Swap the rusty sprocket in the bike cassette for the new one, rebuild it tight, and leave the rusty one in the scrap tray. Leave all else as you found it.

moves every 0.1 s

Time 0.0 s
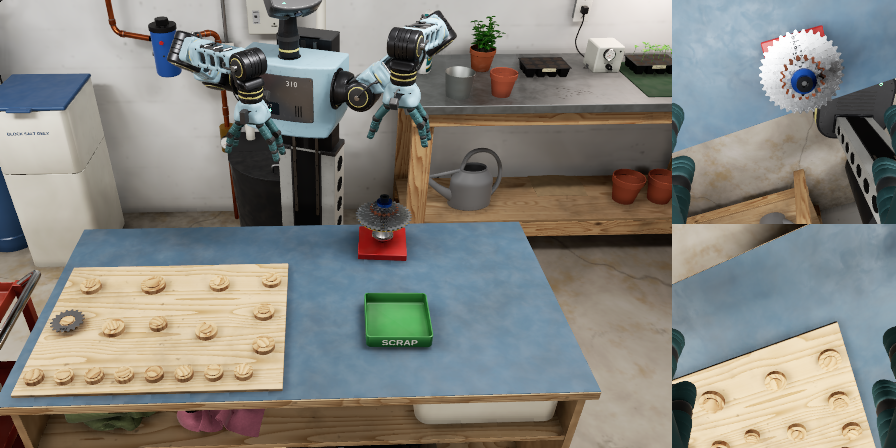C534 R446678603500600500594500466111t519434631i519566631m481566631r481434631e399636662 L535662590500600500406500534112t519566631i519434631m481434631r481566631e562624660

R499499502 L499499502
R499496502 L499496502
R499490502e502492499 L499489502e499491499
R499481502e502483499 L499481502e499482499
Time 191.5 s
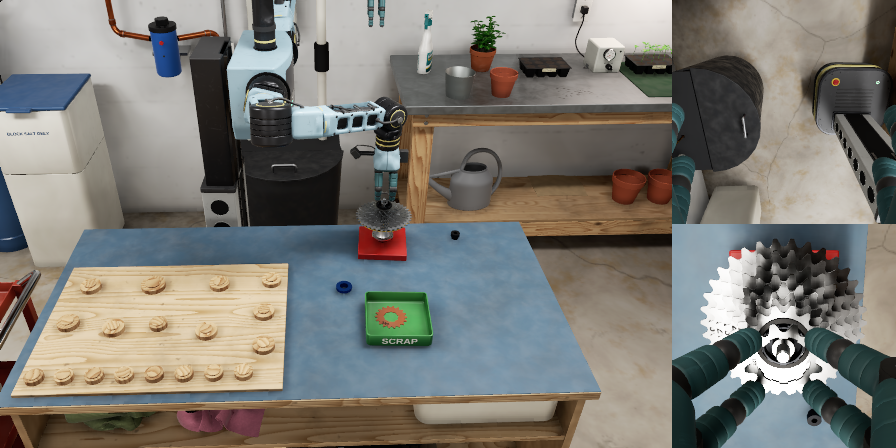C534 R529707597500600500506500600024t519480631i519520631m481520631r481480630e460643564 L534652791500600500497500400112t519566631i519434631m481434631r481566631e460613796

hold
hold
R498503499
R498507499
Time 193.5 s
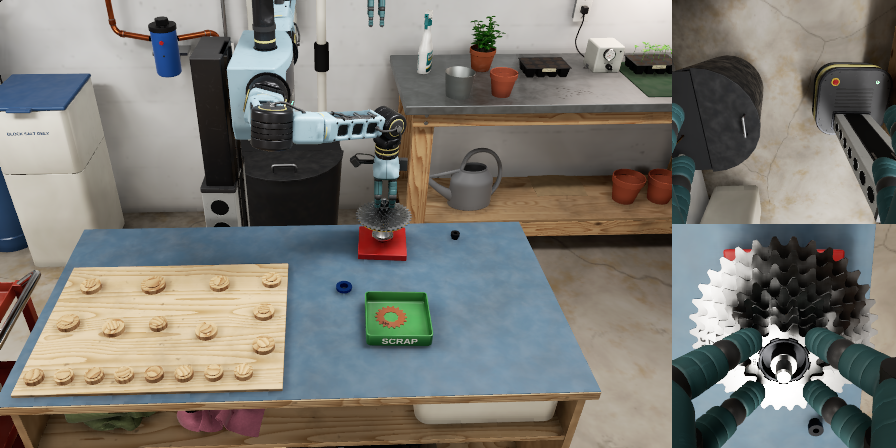C534 R529713597500600500506500600024t519480631i519520631m481520631r481480630e461644563 L534652791500600500497500400112t519566631i519434631m481434631r481566631e459613796

Rt500490500i500511500m500511500r500490501
Rt500491500r500490501
hold
hold
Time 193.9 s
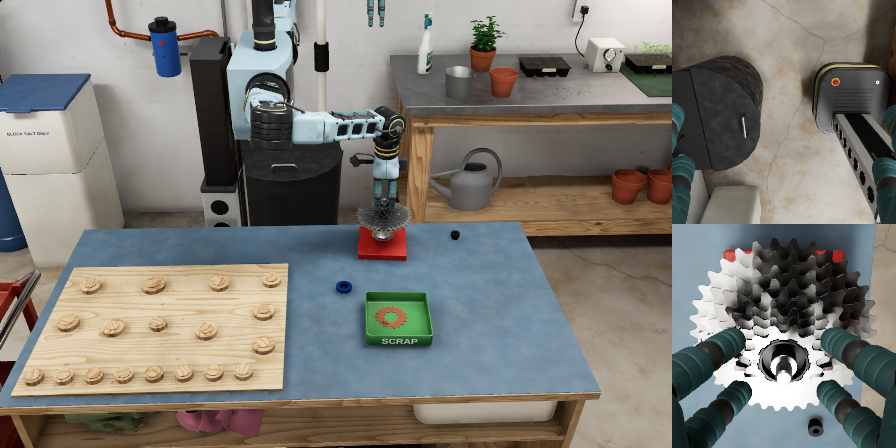C534 R529713597500600500506500600044t519470631i519530631m481529631r481470631e461644563 L534652791500600500497500400112t519566631i519434631m481434631r481566631e460613796

hold
R499498500
R499491499
R498483497
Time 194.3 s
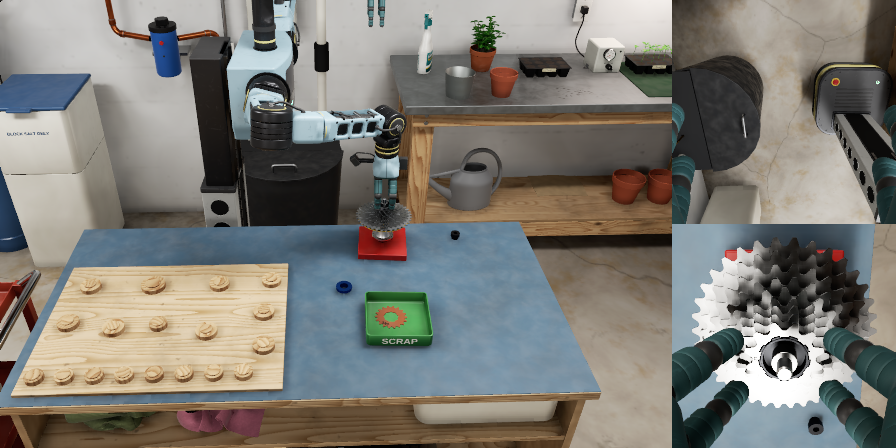C534 R529711596500600500506500600045t519469631i519531631m481530631r481469631e461644564 L534652791500600500497500400112t519566631i519434631m481434631r481566631e460613796

R493480489500496500500
R488482482500491500500e482526493
R483488474500486501500e474501497
R476498464499480501500e467471505
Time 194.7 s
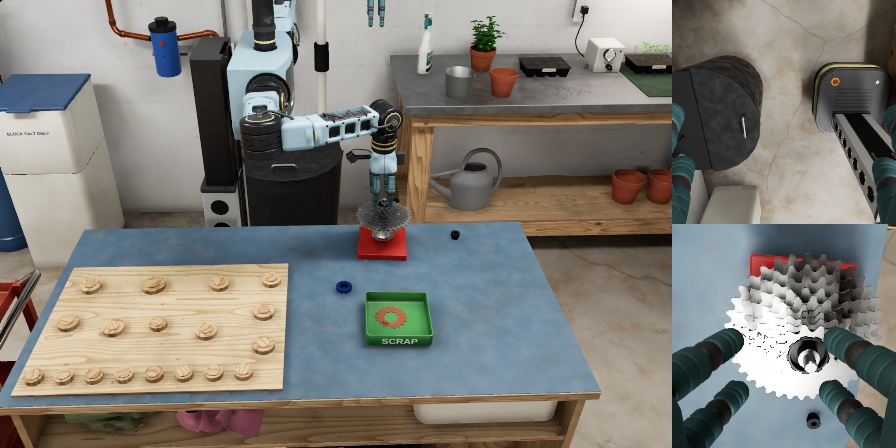C534 R525706590500600500495500600045t519469631i519531631m481530631r481469631e455649562 L534652791500600500497500400112t519566631i519434631m481434631r481566631e460613796

R470509453499476500500
R467521449500474500500
R468531450500472500500
R470538452499471500500
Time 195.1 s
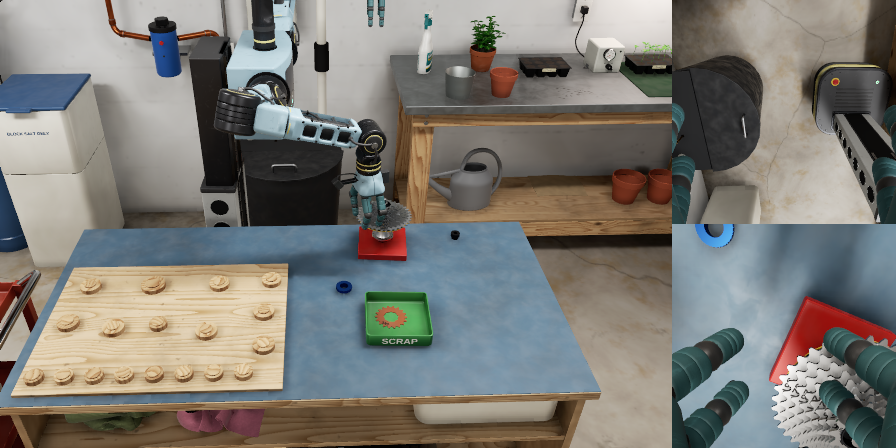C534 R515714574501600501464500593045t519469631i519531631m481530631r481469631e443636566 L534652791500600500497500400112t519566631i519434631m481434631r481566631e460613796

R471542454499470500500
R472543455499470501500
R473544457499470501500
R475544461499473500500
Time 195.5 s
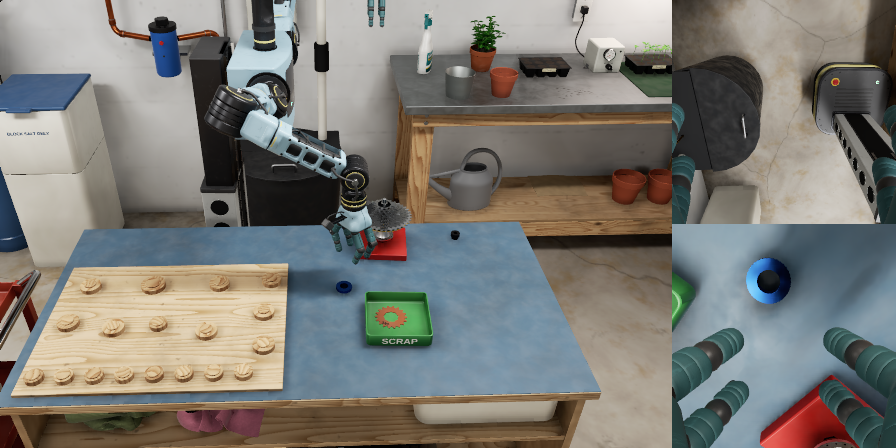C534 R506728559500600501434499575045t519469631i519531631m481530631r481469631e439636566 L534652791500600500497500400112t519566631i519434631m481434631r481566631e460613796

R478542467499477500500
R485535479499485500500
R492527490
R497516498
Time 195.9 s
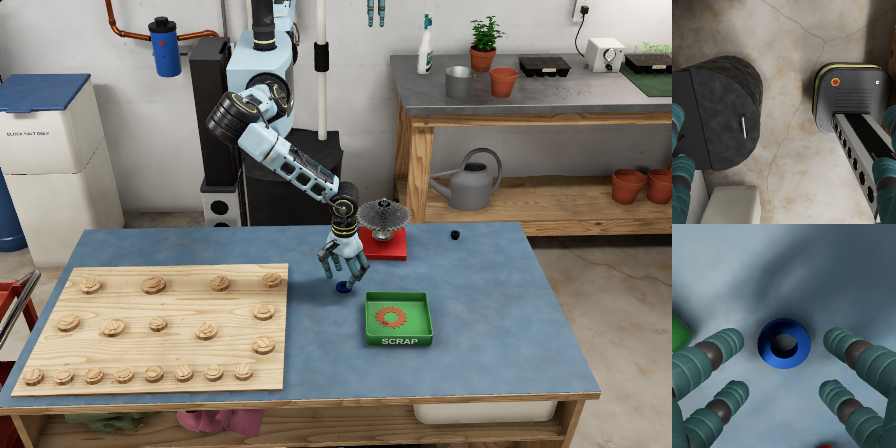C534 R501740551500600501423500563045t519469631i519531631m481530631r481469631e440640565 L534652791500600500497500400112t519566631i519434631m481434631r481566631e460613796

hold
R499501501499500500500
hold
hold
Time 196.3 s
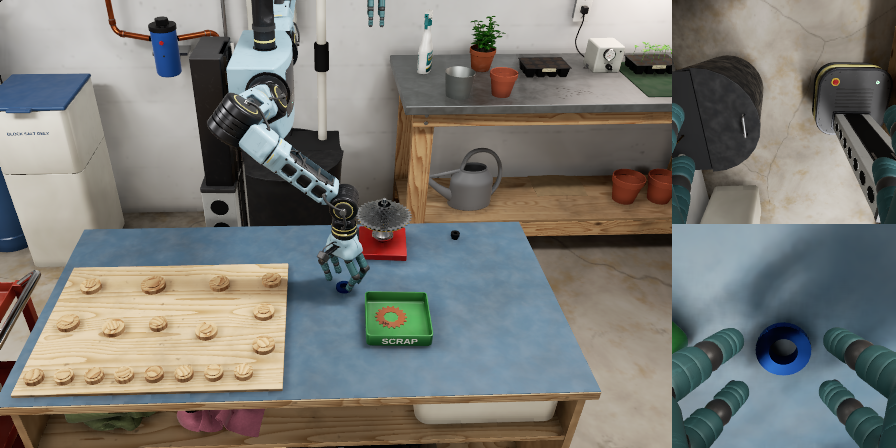C534 R501741552500600500422500563045t519469631i519531631m481530631r481469631e441640565 L534652791500600500497500400112t519566631i519434631m481434631r481566631e460613796

R499501500t500501500i500499500m500499500r500501500
R500508501t500505500i500496500m500495500r500505500
R500515501
R500517501t500504500i500495500m500495500r500505500
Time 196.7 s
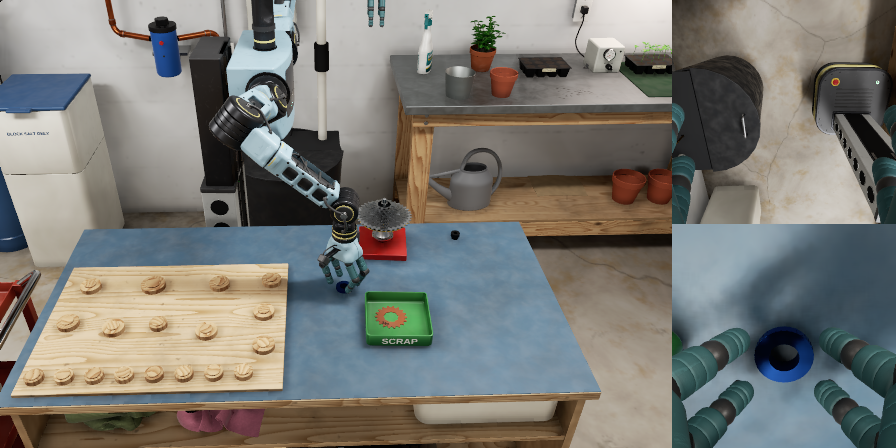C534 R501744552500600500423500563038t519473631i519528631m481527631r481473631e442642564 L534652791500600500497500400112t519566631i519434631m481434631r481566631e460613796

R499514501t500504500i500496500m500495500r500505500
R499508500t500504500i500496500m500495500r500505500
Rt500504500i500496500m500495500r500505500
Rt500504500i500496500m500495500r500505500
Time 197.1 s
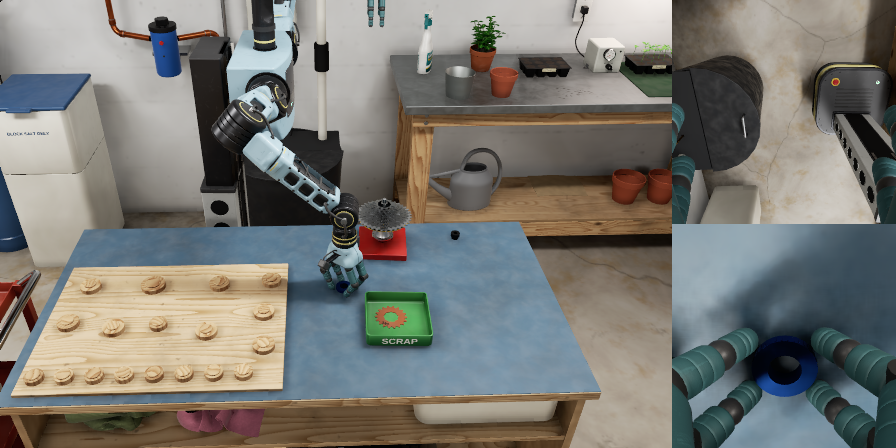C534 R501747552500600500423500563028t519478631i519523631m481521631r481479631e443644563 L534652791500600500497500400112t519566631i519434631m481434631r481566631e460613796

R499500501t500504500i500496500m500495500r500505500
Rt500504500i500496500m500495500r500505500
Rt500504500i500496500m500495500r500505500
Rt500499500i500496500m500501500r500501500
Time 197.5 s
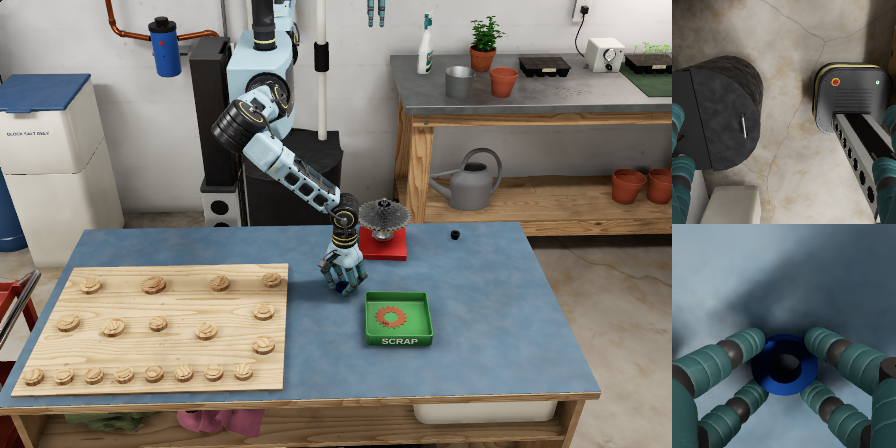C534 R501747552500600500423500563022t519482631i519520631m481518632r481482632e443644563 L534652791500600500497500400112t519566631i519434631m481434631r481566631e460613796

Rt500503499i500495499m500494498r500506498
Rt500509497i500487495m500485494r500515494
Rt500515494i500479491m500476490r500523490
Rt500515494i500478490m500476489r500524489
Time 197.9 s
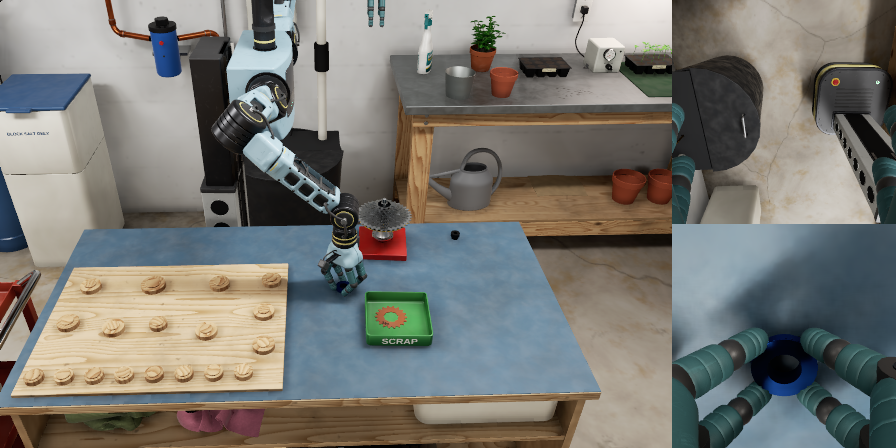C534 R501747552500600500423500563017t519484630i519517630m481515631r481484631e443644563 L534652791500600500497500400112t519566631i519434631m481434631r481566631e460613796

hold
R499494500t499513495
R499487500
R502474505500496500500
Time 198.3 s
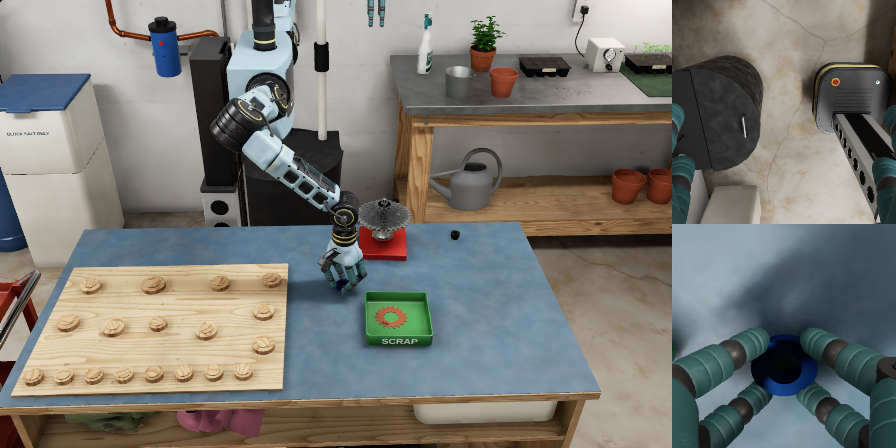C534 R501745552500600500422500563016t519484630i519517630m481515630r481485631e443643564 L534652791500600500497500400112t519566631i519434631m481434631r481566631e460613796

R507461514500489500500
R513452523500482500500
R516448530500477500500
R518447533500474500500
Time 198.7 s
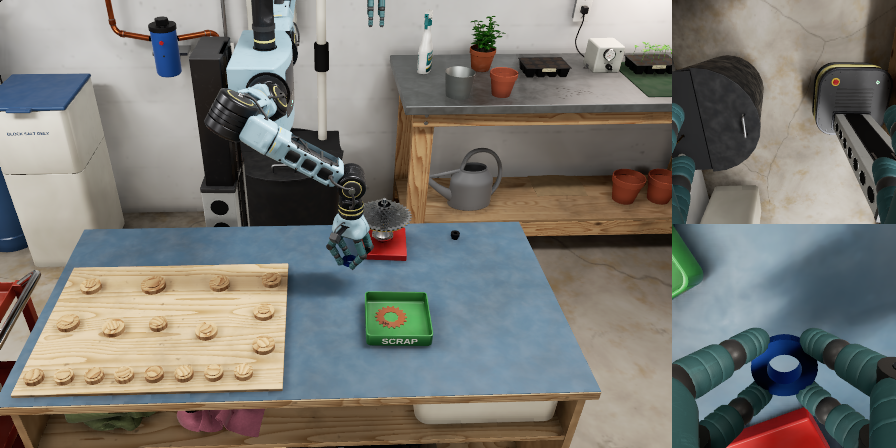C534 R506729559500600499411501546016t519484630i519517630m481515630r481485631e439638566 L534652791500600500497500400112t519566631i519434631m481434631r481566631e460613796

R519447535500472500500
R521450538501471501500
R523455542501471501500
R526464546501472500500
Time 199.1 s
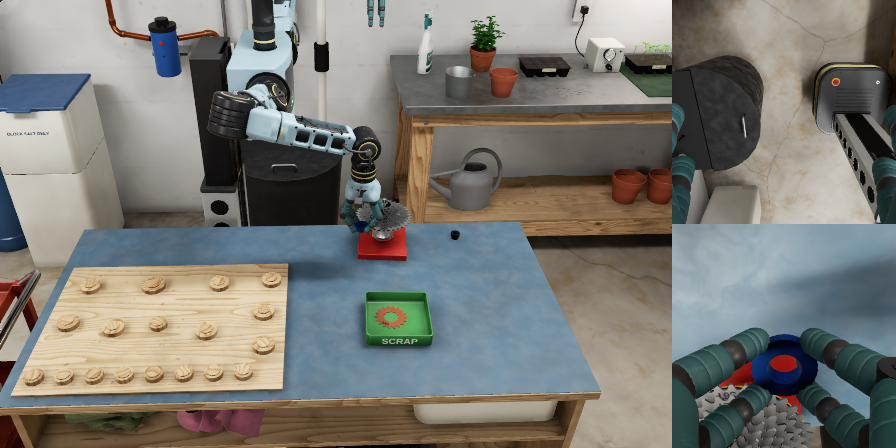C534 R514712572500600499401500514016t519484630i519517630m481515630r481485631e439638566 L534652791500600500497500400112t519566631i519434631m481434631r481566631e460613796

R529474551501472500500
R530484553501473500500
R530492553501474500500
R526497546501478499500
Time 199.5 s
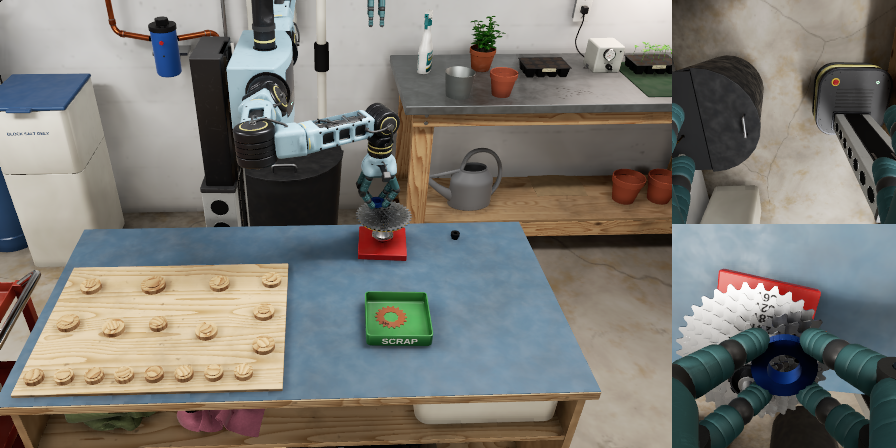C534 R524707589499600499402499482016t519484630i519517630m481515630r481485631e452653561 L534652791500600500497500400112t519566631i519434631m481434631r481566631e460613796

R519499535501483499500
R512499522500489499500
R505499512
R501499505500498500500
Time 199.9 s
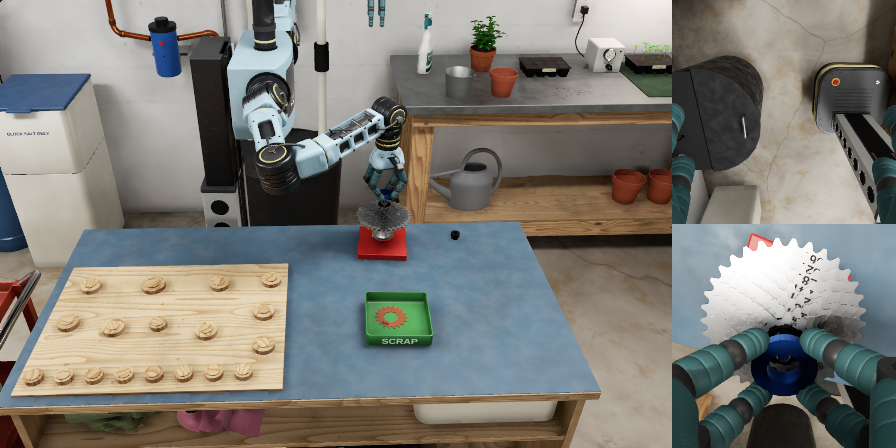C534 R529707597500600499405500470016t519484630i519517630m481515630r481485631e462669562 L534652791500600500497500400112t519566631i519434631m481434631r481566631e459613796

hold
hold
hold
R499504499500498500500t499510496i501481492m501481491r501520491
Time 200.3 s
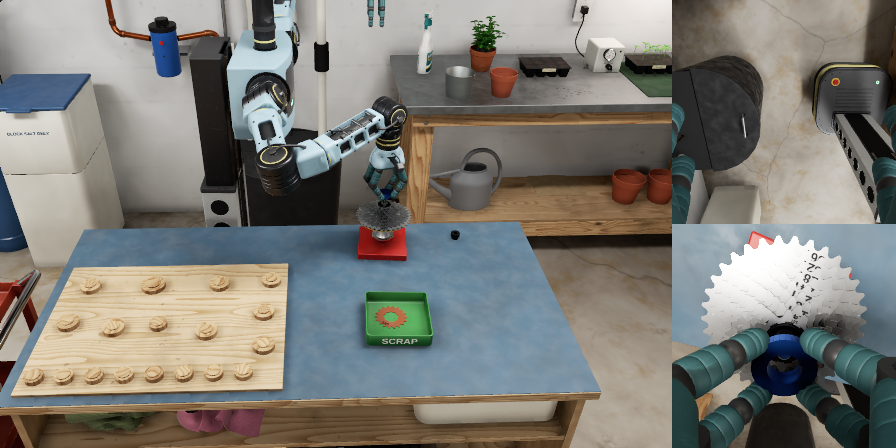C534 R529707597500600500405500469016t519484630i519517630m481515630r481485631e463670563 L534652791500600500497500400112t519566631i519434631m481434631r481566631e459613796

R499508499500497500500t499509497i501484493m501483493r501517492
R499511499t499508497i501485494m501485493r501516493
R499512500t499507498i501486495m501486494r501515494
R499510500i501487495m501486495r501514494
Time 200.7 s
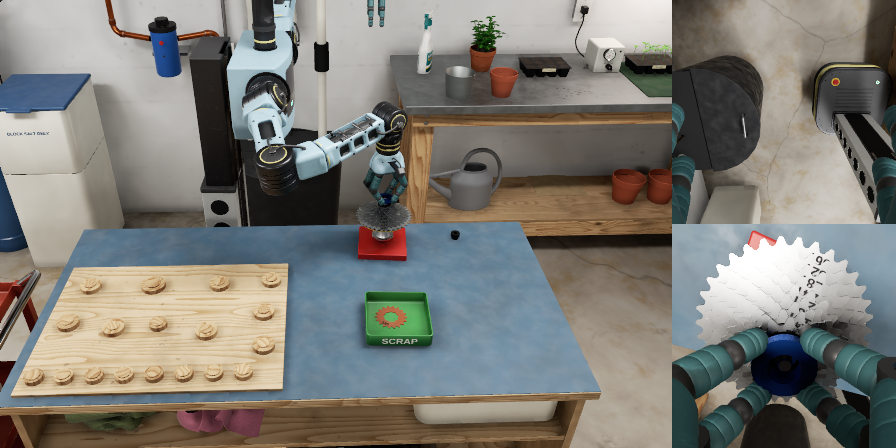C534 R529711597500600500406500467017t519483630i519517630m481516631r481484631e462670562 L534652791500600500497500400112t519566631i519434631m481434631r481566631e459613796

R499508500t499507498i501488496m501487495
R499505500i501488496m501487495r501513495
R499503500500502499500t500507498i501489496m501487495r501513495
R499501499500513499500t500506498m501487495r501513495
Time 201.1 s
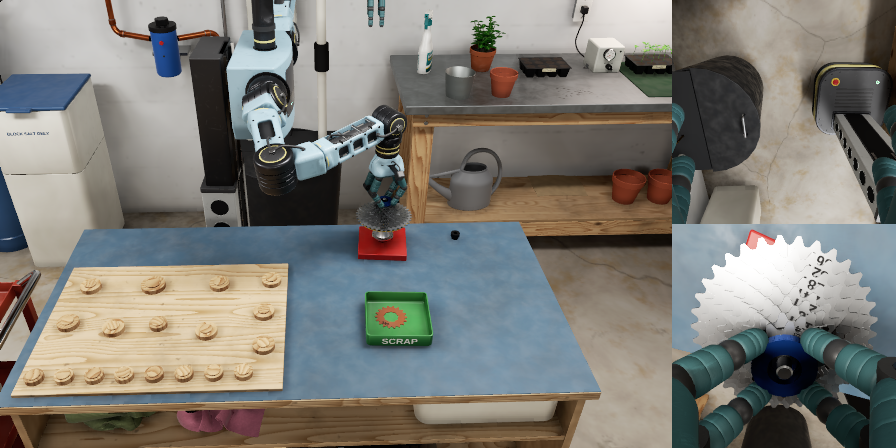C534 R529712597500600500405500469018t519483630i519517630m481516631r481484631e462670562 L534652791500600500497500400112t519566631i519434631m481434631r481566631e460613796

R499501499500527500500
R499501499500545500500i501489496m501488495r501512495
R499501499500559500500i501489496m501488495r501512495
R499501499500568500500i501489496m501488495r501512495
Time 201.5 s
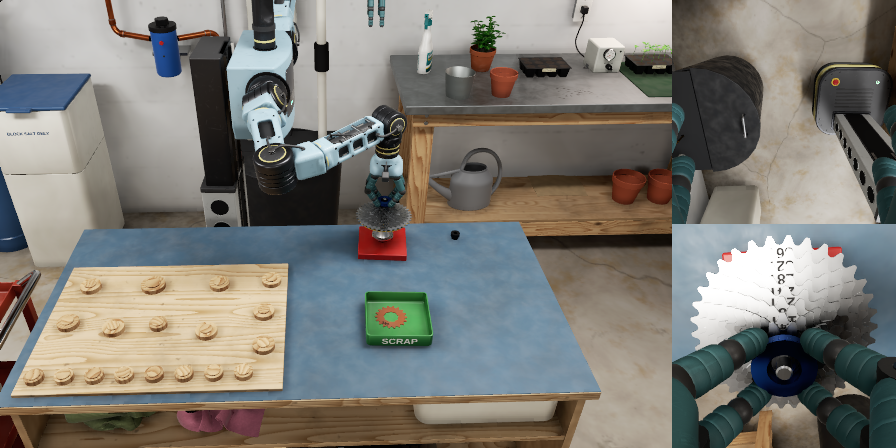C534 R529712597500600500402500521017t519483630i519517630m481516630r481484631e462670562 L534652791500600500497500400112t519566631i519434631m481434631r481566631e460613796

R499501499500572500500i501489496r501512495
R499501499500573500500
R499501499500573500500
R499501499500573500500
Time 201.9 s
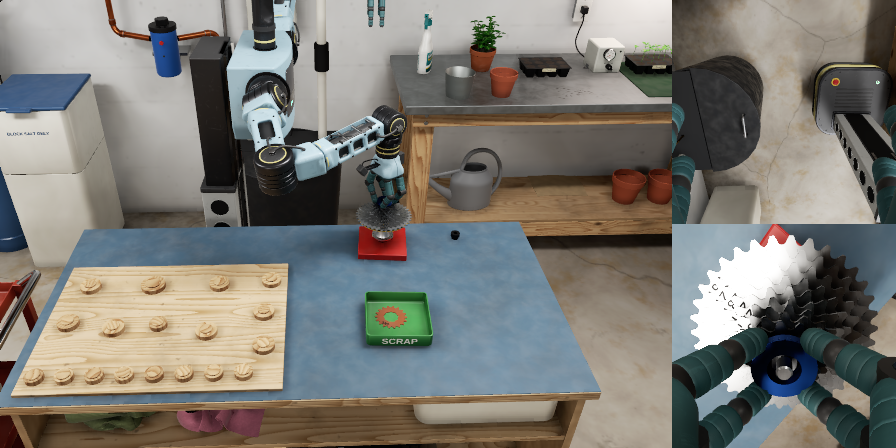C534 R529712597500600500452500588017t519483630i519517630m481516630r481484630e462670562 L534652791500600500497500400112t519566631i519434631m481434631r481566631e460613796

R499501499500573500500
R499501500500573500500
R499501500500573500500
R499501500500573499500
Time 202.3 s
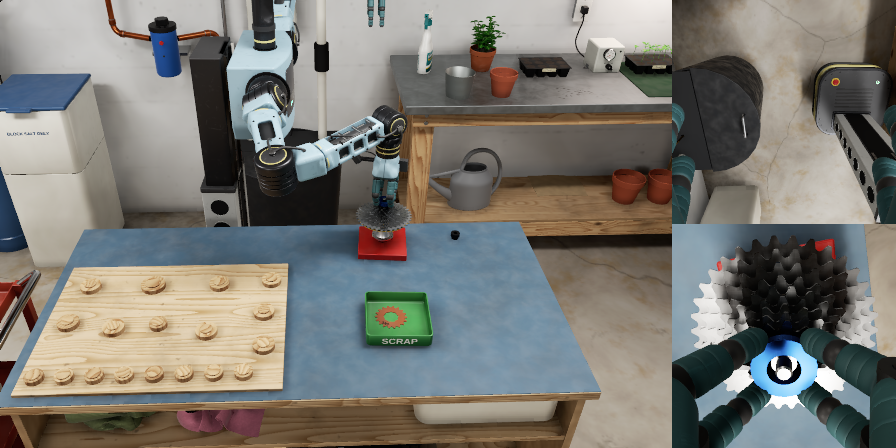C534 R529713597500600500535501594017t519483630i519517630m481516630r481484630e462671562 L534652791500600500497500400112t519566631i519434631m481434631r481566631e460613796

R499501500500573499500
R499501500500573499500
R499501500501573500500
R499501500501573500500
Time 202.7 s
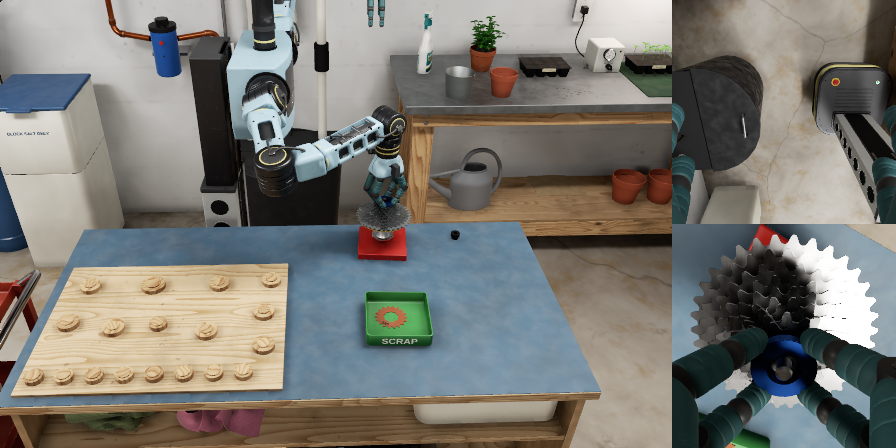C534 R529713596500600500594500535017t519483630i519517630m481516630r481484630e462671562 L534652791500600500497500400112t519566631i519434631m481434631r481566631e460613796

R499501500501574500500
R499501500500574500500
R499501500500573500500
R499501500500573499500
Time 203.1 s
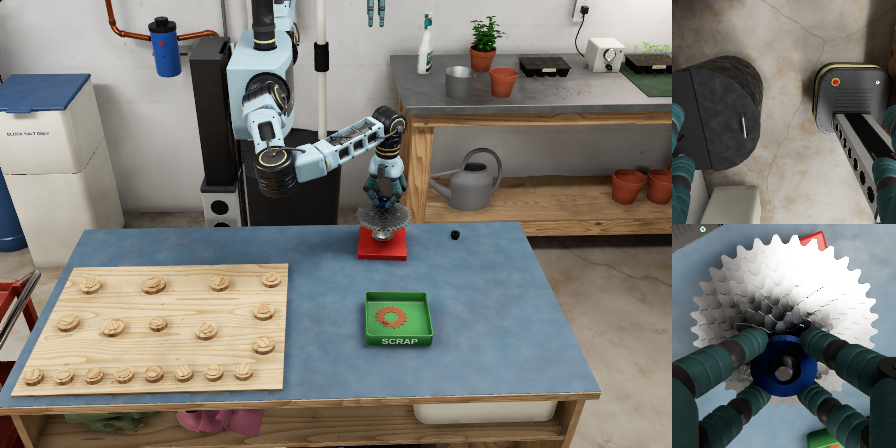C534 R529713596500600500587500451017t519483630i519517630m481516630r481484630e462672563 L534652791500600500497500400112t519566631i519434631m481434631r481566631e460613796

R499501500500573499500
R499501500500573500500t499506498i501490496m501488496r501512496
R500501500500573500500
R500501500500573500500
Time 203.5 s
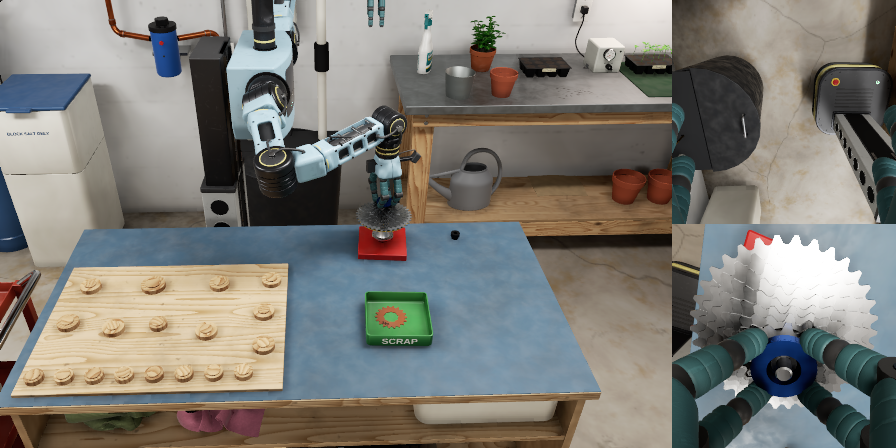C534 R529713597500600500520500402017t519483630i519517630m481516630r481484631e462672563 L534652791500600500497500400112t519566631i519434631m481434631r481566631e460613796

R500501500500573500500
R500501500500573500500
R500501500500569500500
R500501499500550500500
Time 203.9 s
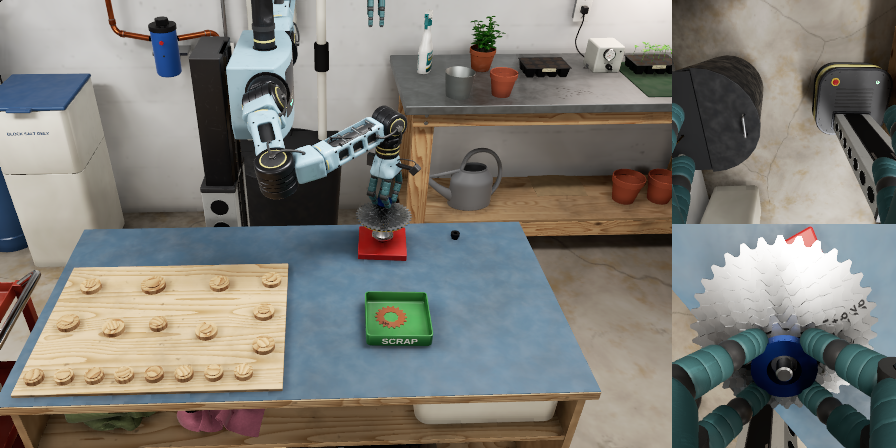C534 R529713597500600500441500419017t519483630i519517630m481516631r481484631e462673563 L534652791500600500497500400112t519566631i519434631m481434631r481566631e460613796

hold
hold
hold
hold
hold
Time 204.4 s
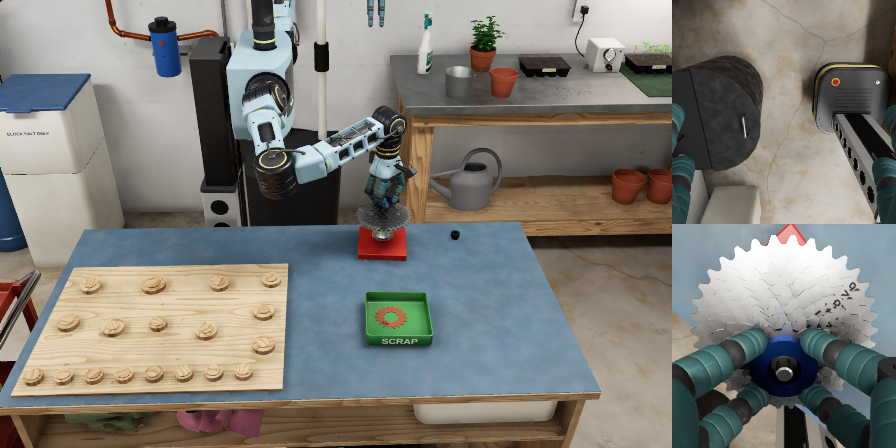C534 R529713597500600500430500428017t519483630i519517630m481516631r481484631e462673563 L534652792500600500497500400112t519566631i519434631m481434631r481566631e460613796

R499501499500495500500t500503499i501495498m501494498r501506498
R499501499500486500500t500499500i500499500m500499500r500499500
R499501499500465500500t500498500i500502500m500502500r500498500
R500500500500445500500t500496500i500504500m500504500r500496500
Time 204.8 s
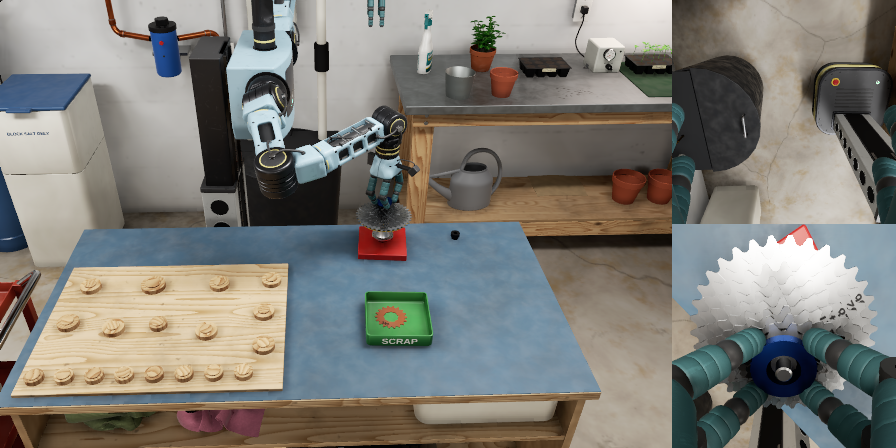C534 R529713597500600500449500414021t519481630i519519630m481518631r481481631e462673563 L534652791500600500497500400112t519566631i519434631m481434631r481566631e460613796

R500500500500431500500t500496500i500504500m500505500
R499500500500426500500r500498500
R499500500500425500500i500501500
R499499500500425500500t500499500m500502500r500498500
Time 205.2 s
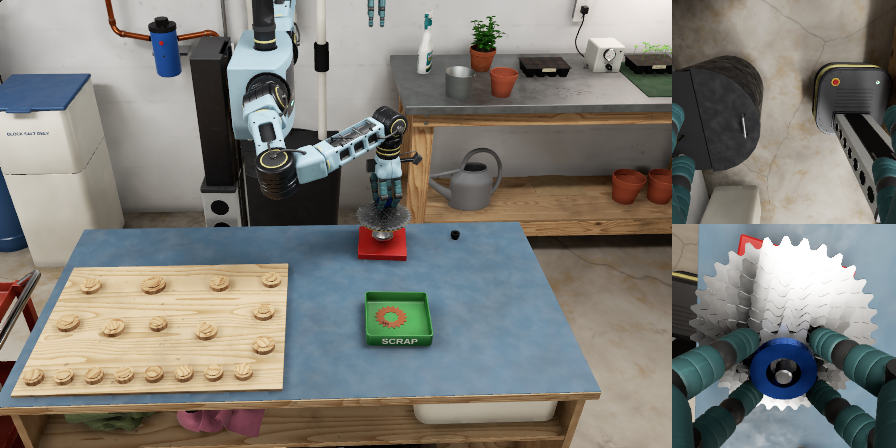C534 R529713597500600500532500405028t519478630i519522630m481522631r481479631e462673563 L534652791500600500497500400112t519566631i519434631m481434631r481566631e460613796

R498499500500425500500r500498500
R498499499500425500500i500501500r500498500
R499499500500425500500t500499500m500501500
R499499500501425500500t500499501i500501501
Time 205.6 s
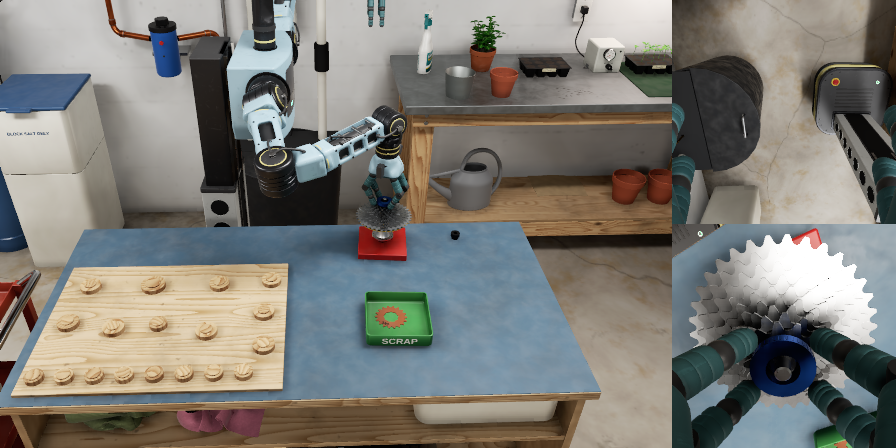C534 R529713597500600499594500465029t519477630i519523630m481523631r481477631e462672563 L534652791500600500497500400112t519566631i519434631m481434631r481566631e460613796

R499500500501425500500i500501501
R499500500500425500500
R499500500500425500500
R499499500500424500500
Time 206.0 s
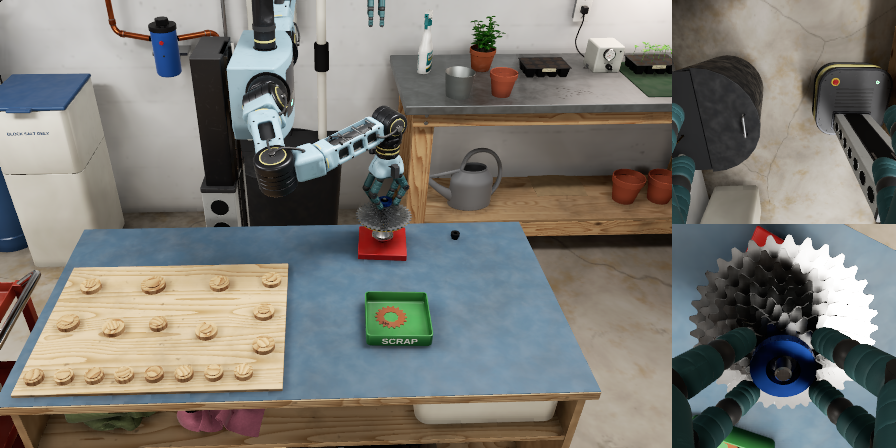C534 R529713597500600500586500551031t519476631i519524631m481524631r481476631e462671562 L534652791500600500497500400112t519566631i519434631m481434631r481566631e460613796

R499499500500424500500
R499499500500425500500
R499499500500425500500
R499499500500425500500
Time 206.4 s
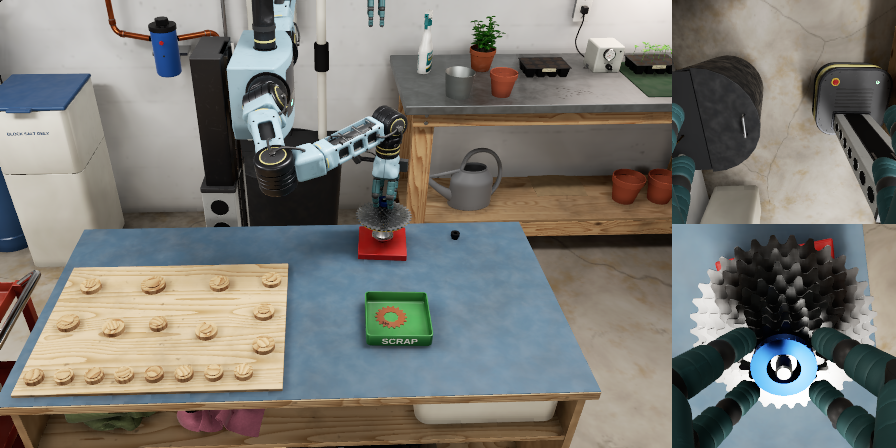C534 R529712597500600500514500599031t519476631i519524631m481524631r481476631e462671562 L534652791500600500497500400112t519566631i519434631m481434631r481566631e460613796

R499499500500425500500
R498499500499425500500
R498500500499425500500
R498500500500424500500
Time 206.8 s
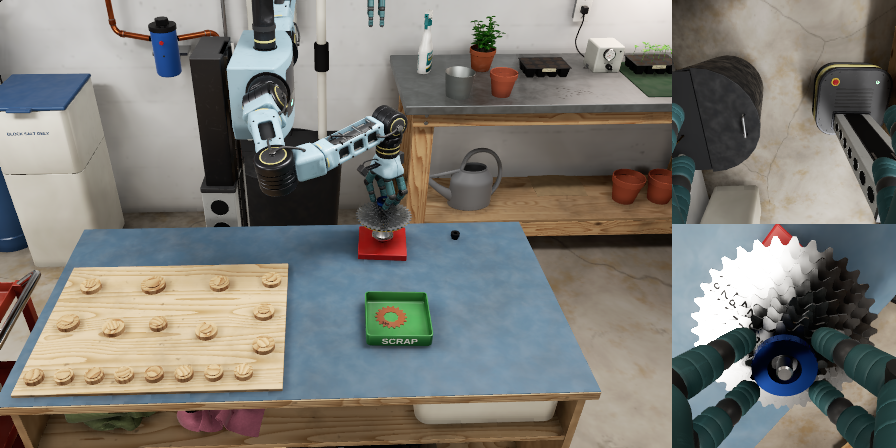C534 R529712597500600500432500573031t519476631i519524631m481524631r481476631e462671562 L534652791500600500497500400112t519566631i519434631m481434631r481566631e460613796

R499499500500424500500
R499499500500429500500
R499499500500450500500
R499499500500473500500
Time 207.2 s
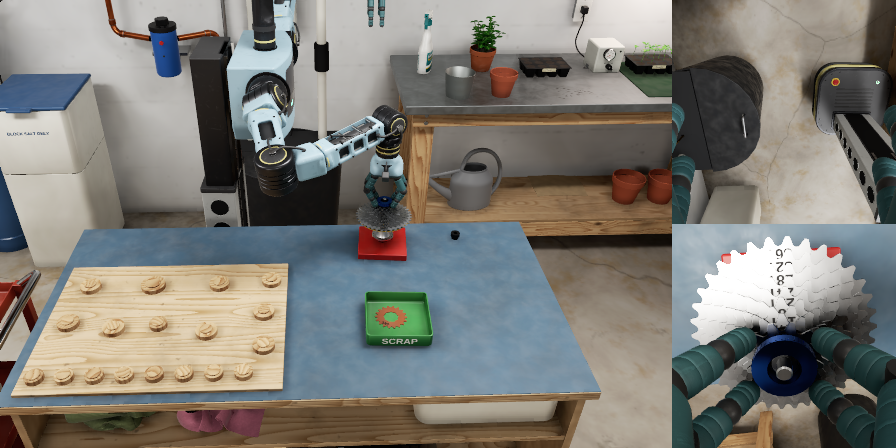C534 R529712597500600500400500508031t519476631i519524631m481524631r481476631e462671562 L534652791500600500497500400112t519566631i519434631m481434631r481566631e460613796

hold
hold
R499500500
hold
R499500500500502500500t500506500i500495500m500496500r500505500
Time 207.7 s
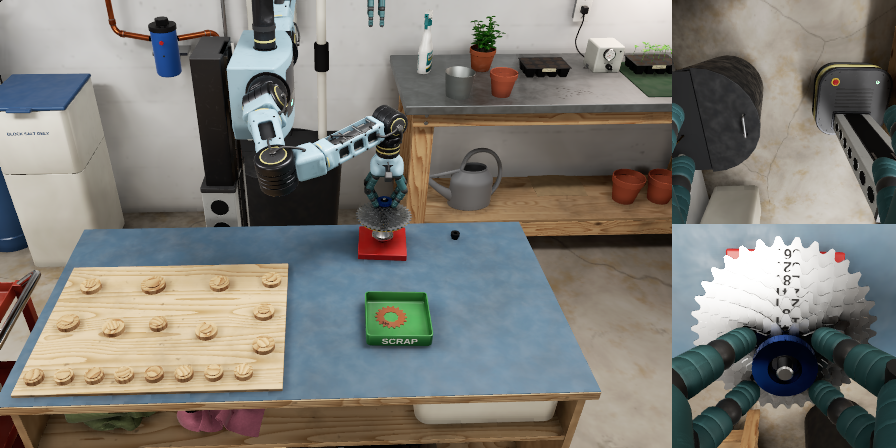C534 R529712597500600500400500504031t519477631i519524631m481524631r481477631e462671562 L534652791500600500497500400112t519566631i519434631m481434631r481566631e460613796

R498499500500504500500
R498499500500506499500t500506500i500495500m500496500r500505500
R499499500500507499500t500506500i500495500m500496500r500505500
R499499500500513500500t500501500i500495500m500496500r500505500
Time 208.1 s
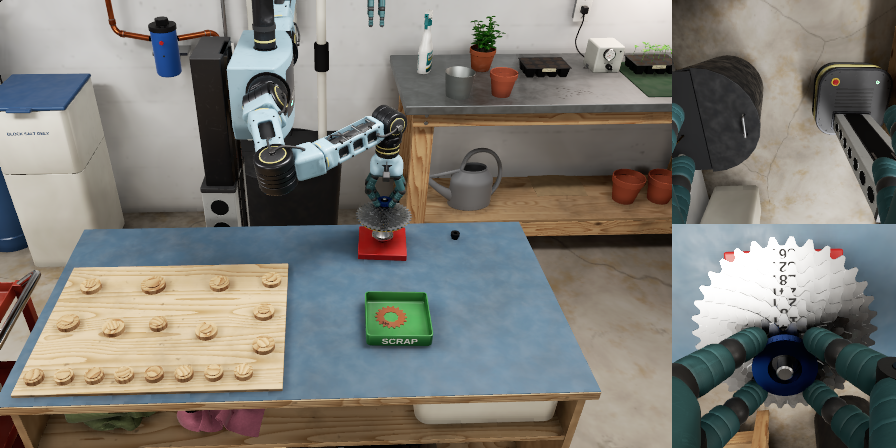C534 R529712597500600500401500511019t519483632i519519632m481520631r481482631e462670562 L534652791500600500497500400112t519566631i519434631m481434631r481566631e460613796

R498499500500523500500t500502499i500498499m500499500r500501500
R498500500500538500500t500506498i500493498m500494498r500505498
R499500500500553500500t500508497i500490496m500491497r500509496
R499500500500564500500
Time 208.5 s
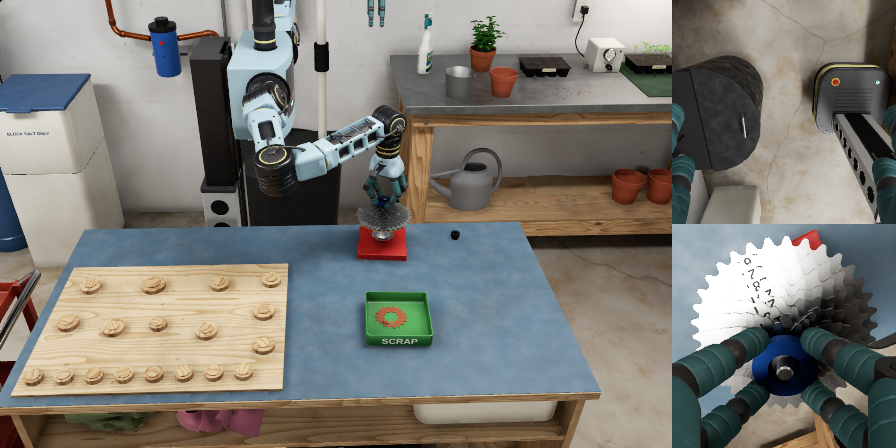C534 R529712596500600500416500555017t519484631i519517631m481518631r481483631e462670562 L534652791500600500497500400112t519566631i519434631m481434631r481566631e459613796

R499499500500570500500t499507497i500490496m500490497r500509497
R499499500500572500500t499508497i500488495m500489496r500510496
R499499500500572500500i500487495m500488495r500511496
R499499500500572499500
